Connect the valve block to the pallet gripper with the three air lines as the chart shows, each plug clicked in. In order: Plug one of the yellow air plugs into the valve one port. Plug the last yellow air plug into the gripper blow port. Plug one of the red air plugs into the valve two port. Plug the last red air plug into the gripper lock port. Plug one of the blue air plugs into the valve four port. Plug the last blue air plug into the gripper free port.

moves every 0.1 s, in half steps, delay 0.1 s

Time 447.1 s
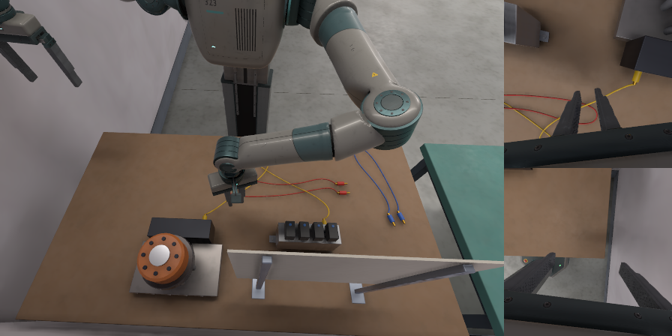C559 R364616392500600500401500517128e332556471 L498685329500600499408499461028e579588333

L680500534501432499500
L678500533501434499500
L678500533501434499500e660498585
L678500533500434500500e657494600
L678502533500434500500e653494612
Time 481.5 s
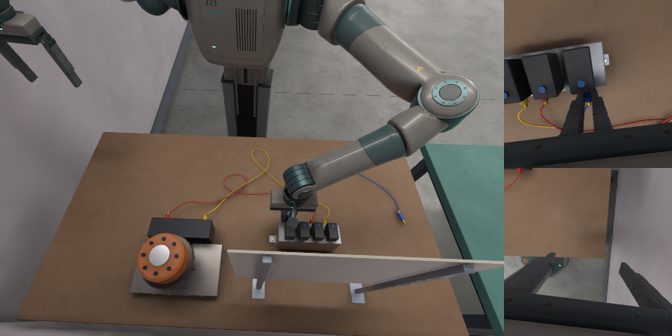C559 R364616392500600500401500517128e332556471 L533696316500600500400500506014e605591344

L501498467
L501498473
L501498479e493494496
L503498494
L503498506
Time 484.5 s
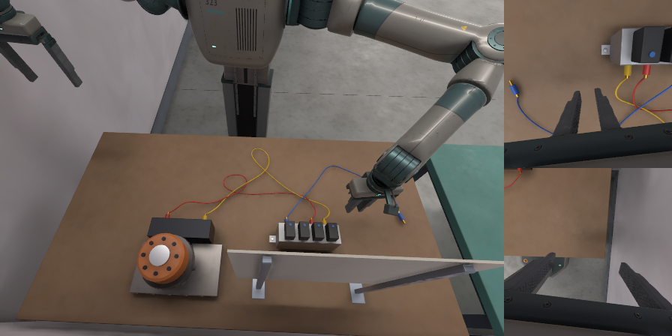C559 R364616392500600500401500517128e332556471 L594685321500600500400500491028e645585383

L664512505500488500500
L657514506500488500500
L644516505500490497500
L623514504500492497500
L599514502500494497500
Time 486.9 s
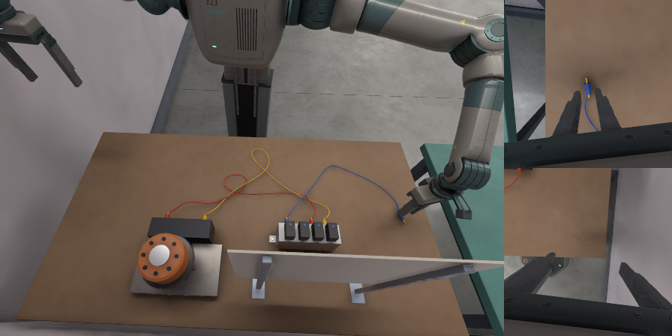C559 R364616392500600500401500517128e332556470 L637698322500600500402500479028e651589394

L501536501
L499524501
L500516503
L500510503
L500504503
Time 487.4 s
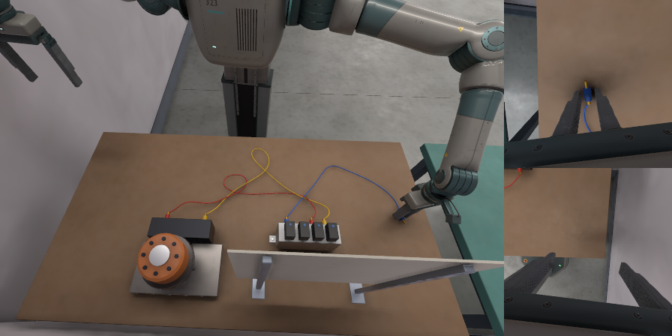C559 R364616392500600500401500517128e332556470 L637705322500600500402500479028e649590391

hold
L499500501500500500472
hold
hold
hold
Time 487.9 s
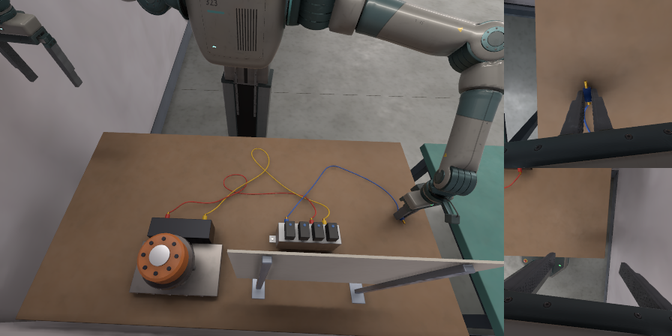C559 R364616392500600500401500517128e332556470 L637705322500600500402500479014e649590391

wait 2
L501486501
L499472501
L493450501
L486436503
L479434504
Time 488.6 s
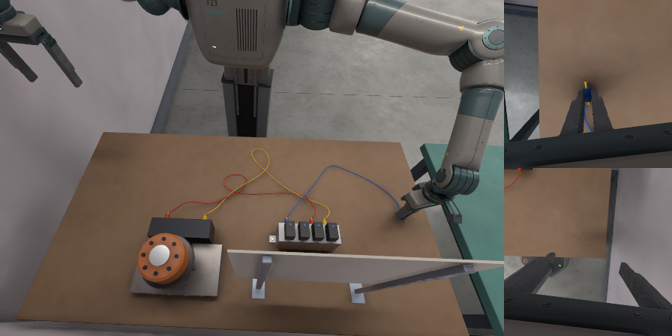C559 R364616392500600500401500517128e332556470 L636701322500600500402500479014e651589394

L476444504
L480464503
L489480503
hold
hold
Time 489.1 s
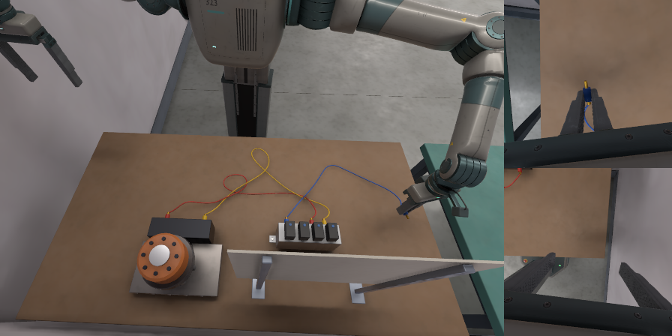C559 R364616392500600500401500517128e332556470 L633693322500600500402500479014e652587396

hold
L480492503
L456486504
L422478505500502500500
L393472506500504500500
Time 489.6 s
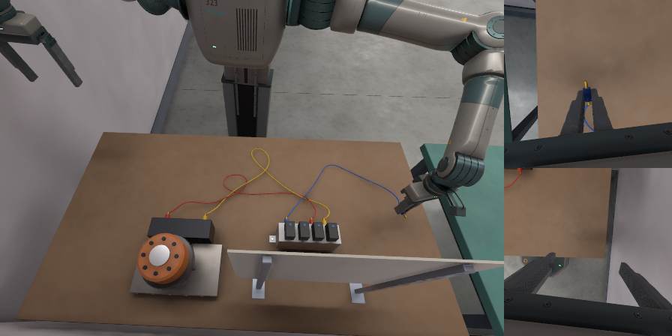C559 R364616392500600500401500517128e332556470 L627691323500600500402500479014e651587396

L367470509500506500500e484490462
L349472511500508500500e476486445
L336476512e466486429
L330482512501508501500e457488418
L329486514501508501500e449492407
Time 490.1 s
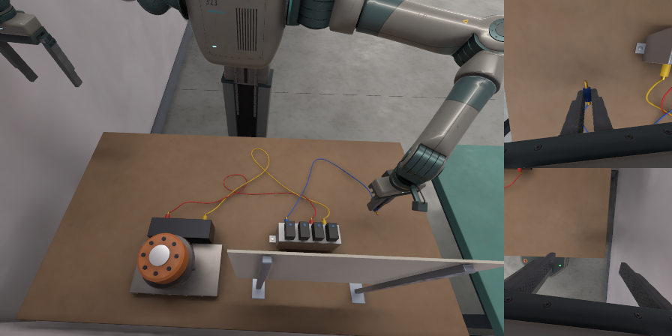C559 R364616392500600500401500517128e332556470 L599686324501600500401501484014e647585385

L329488514500508503500e439494403
L329490514500508503500e427496397
L329492514e417498393
L329494514500506503500e408502392
L329496514500508500500e396502389
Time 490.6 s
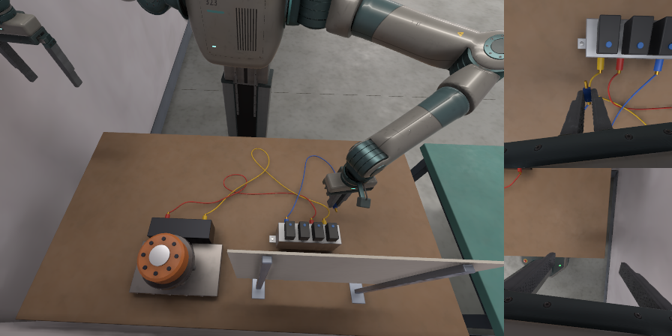C559 R364616392500600500401500517128e332556470 L565685326500600500401500488014e632584366

L330498512500508500500e385504392
L330498512500508500500e372504393
L330498512500508503500
L329498514500508503500
L329500514500508503500
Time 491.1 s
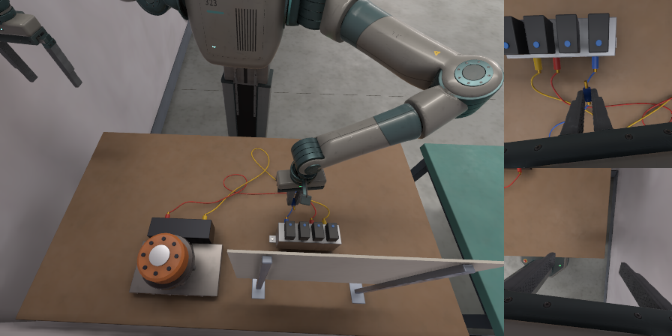C559 R364616392500600500401500517128e332556471 L531685328501600500400501494014e608585345

L329502514e343514426
L329502511499506501500
L330502512499508501500
L330504512499508501500
L332506514500508503500
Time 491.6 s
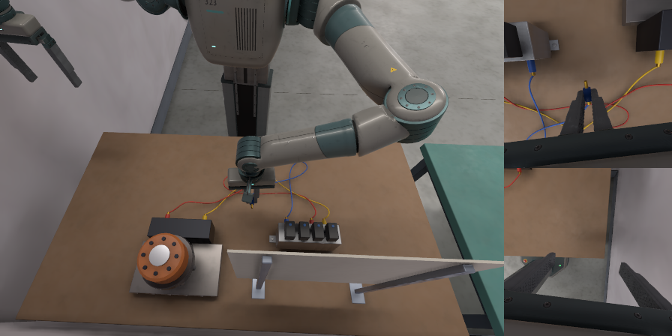C559 R364616392500600500401500517128e332556471 L497686330501600500400501499014e577588333

L332510511500506503500
L335516508500508503500e336528489
L346526497499506501500e344528498
L364534481499506501500
L394538468499504501500
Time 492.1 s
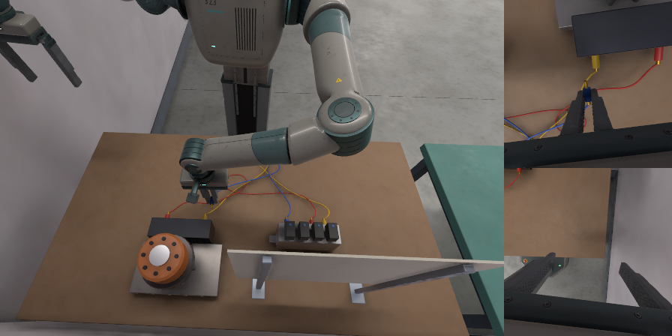C559 R364616392500600500401500517128e332556471 L466690330501600501400501503014e546593330

L423536461499504501500
L453530462
L473522470
L487512482
hold
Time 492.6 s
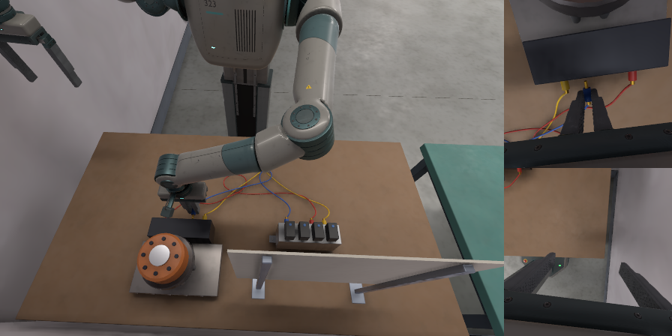C559 R364616392500600500401500517128e332556471 L455696324501600501400501505014e534599332

hold
hold
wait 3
L506498500
hold
hold
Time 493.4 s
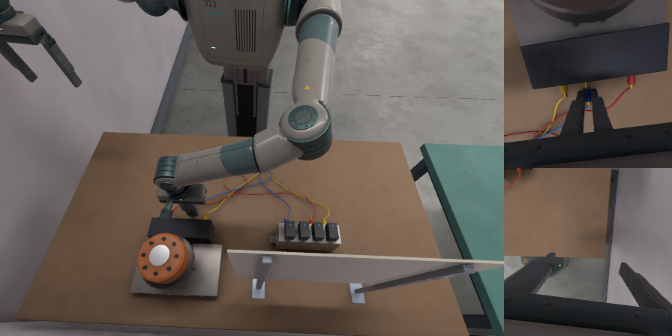C559 R364616392500600500401500517128e332556471 L455696323500600500400500505014e534599332

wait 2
L501498499
L501498493499502501500
L501498487
L501498484
L501498482
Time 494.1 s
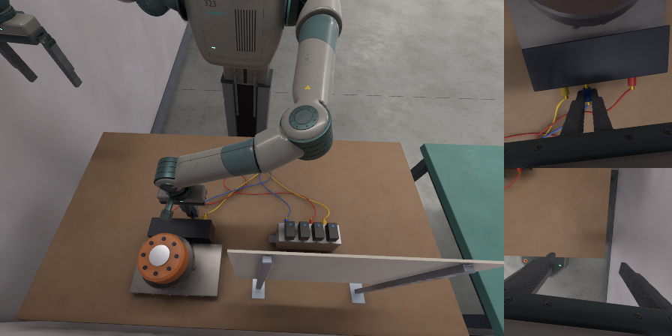C559 R364616392500600500401500517128e332556471 L455696322500600500400500506014e534599332

L501498479
L503498472
L501498467
L503498472
L503500477497500500500
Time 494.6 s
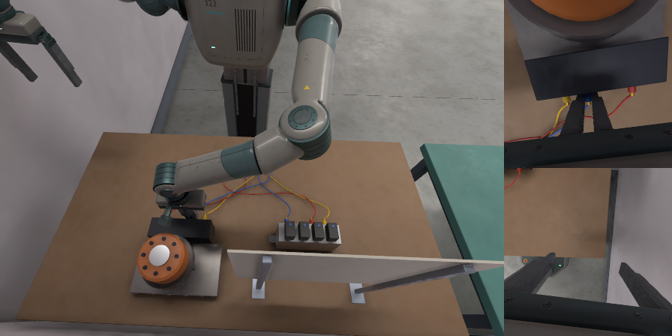C559 R364616393500600500401500517128e332556471 L454696318500600501400500506014e533600333

L503500494
L503500506
L504500507
hold
L504498507
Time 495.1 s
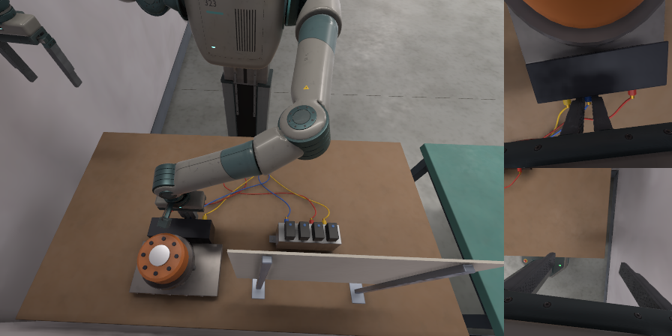C559 R364616392500600500401500517128e332556470 L454696318500600500400500506014e534599332

hold
hold
hold
L504498507501500499514
hold
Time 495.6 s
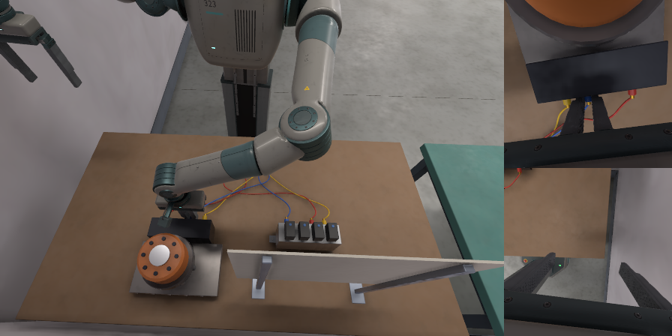C559 R364616392500600500401500517128e332556471 L454696318500600500400500506022e534599332

L503498506
hold
hold
hold
hold
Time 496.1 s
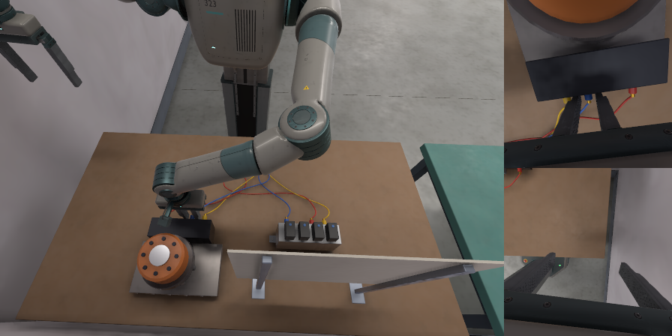C559 R364616392500600500401500517128e332556471 L454696318501600500400501506028e533599333

L503482511
L503462520
L503436537
L504416552
L506398568
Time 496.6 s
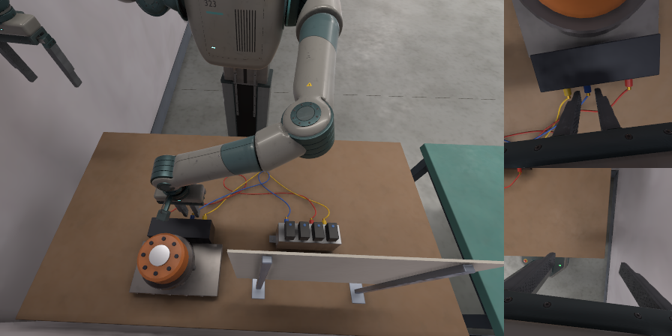C559 R364616392500600500401500517128e332556471 L455689323500600500400500506028e535594332

L507388578
L507390581
L507398581
L506412571
L506428559
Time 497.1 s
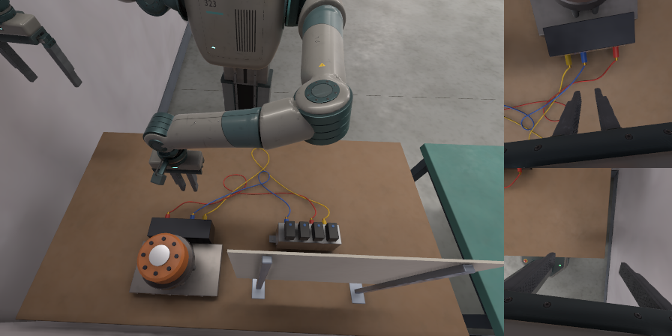C559 R364616392500600500401500517128e332556471 L455668337500600499400500506028e538581331

L506446545
L506464531e499474501
L504478518e496482501
hold
hold
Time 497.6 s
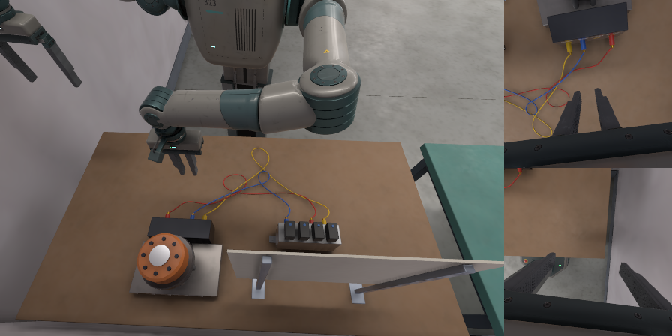C559 R364616392500600500401500517128e332556471 L456661343500600500400500506028e538575331

hold
hold
hold
hold
hold
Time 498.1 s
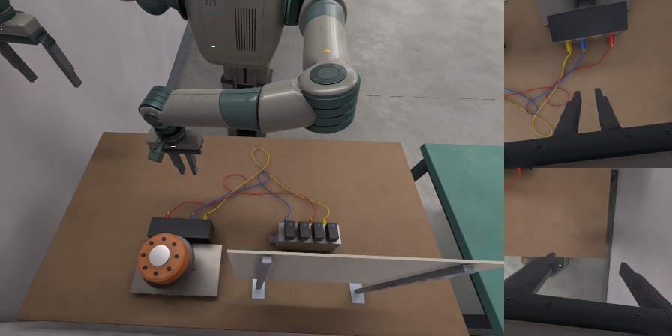C559 R364616392500600500401500517128e332556471 L456661343501600500400501506028e538575331

hold
hold
hold
hold
hold
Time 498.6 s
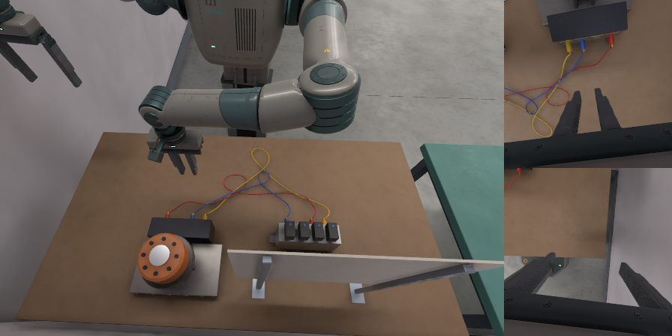C559 R364616392500600500401500517128e332556471 L456661343501600500400501506028e538575331

done
